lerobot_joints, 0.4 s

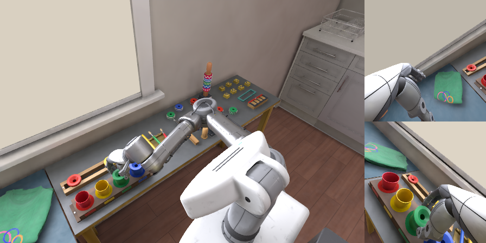R joints 69 39 -76 127 37 -85 89, 560 11 86, -1 4 -100, 97 24 0, 52, tips 13 15 134, 26 83 136, 7 83 136, -10 44 65. L joints 39 85 -3 124 81 -93 45, 548 423 338, 0 0 -100, -100 0 0, 104, tips 9 10 133, 25 -112 135, 7 -113 135, -11 -113 131. Torso joints 627. Base. Camera 21 223 895, 49 -53 -69, -71 -70 3
{"right_j1.pos": 69.5, "right_j2.pos": 39.3, "right_j3.pos": -76.3, "right_j4.pos": 126.9, "right_j5.pos": 37.4, "right_j6.pos": -84.6, "right_j7.pos": 89.5, "right_grip.pos": 50, "right_thumb_x.pos": 12.8, "right_thumb_y.pos": 15.2, "right_thumb_z.pos": 133.8, "right_index_x.pos": 25.9, "right_index_y.pos": 83.3, "right_index_z.pos": 135.7, "right_middle_x.pos": 6.9, "right_middle_y.pos": 83.4, "right_middle_z.pos": 135.5, "right_ring_x.pos": -10.5, "right_ring_y.pos": 44.5, "right_ring_z.pos": 64.7, "left_j1.pos": 39.4, "left_j2.pos": 84.6, "left_j3.pos": -3.4, "left_j4.pos": 124.2, "left_j5.pos": 81.2, "left_j6.pos": -93.1, "left_j7.pos": 45.1, "left_grip.pos": 100, "left_thumb_x.pos": 8.8, "left_thumb_y.pos": 9.9, "left_thumb_z.pos": 133.1, "left_index_x.pos": 24.9, "left_index_y.pos": -112.5, "left_index_z.pos": 134.8, "left_middle_x.pos": 6.5, "left_middle_y.pos": -112.6, "left_middle_z.pos": 135.3, "left_ring_x.pos": -11.4, "left_ring_y.pos": -113.2, "left_ring_z.pos": 131.3, "t1.pos": 626.7, "forward.pos": 0.0, "left.pos": 0.0, "turn_left.pos": 0.0}

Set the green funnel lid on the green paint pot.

{"right_j1.pos": 69.4, "right_j2.pos": 39.3, "right_j3.pos": -76.4, "right_j4.pos": 126.8, "right_j5.pos": 37.2, "right_j6.pos": -84.6, "right_j7.pos": 89.5, "right_grip.pos": 54, "right_thumb_x.pos": 12.5, "right_thumb_y.pos": 12.5, "right_thumb_z.pos": 134.0, "right_index_x.pos": 26.0, "right_index_y.pos": 85.3, "right_index_z.pos": 135.8, "right_middle_x.pos": 6.9, "right_middle_y.pos": 86.2, "right_middle_z.pos": 135.6, "right_ring_x.pos": -10.5, "right_ring_y.pos": 44.5, "right_ring_z.pos": 64.7, "left_j1.pos": 39.4, "left_j2.pos": 84.6, "left_j3.pos": -3.4, "left_j4.pos": 124.2, "left_j5.pos": 81.2, "left_j6.pos": -93.1, "left_j7.pos": 45.1, "left_grip.pos": 100, "left_thumb_x.pos": 8.8, "left_thumb_y.pos": 9.9, "left_thumb_z.pos": 133.1, "left_index_x.pos": 24.9, "left_index_y.pos": -112.5, "left_index_z.pos": 134.8, "left_middle_x.pos": 6.5, "left_middle_y.pos": -112.6, "left_middle_z.pos": 135.3, "left_ring_x.pos": -11.4, "left_ring_y.pos": -113.2, "left_ring_z.pos": 131.3, "t1.pos": 626.7, "forward.pos": 0.0, "left.pos": 0.1, "turn_left.pos": 0.0}
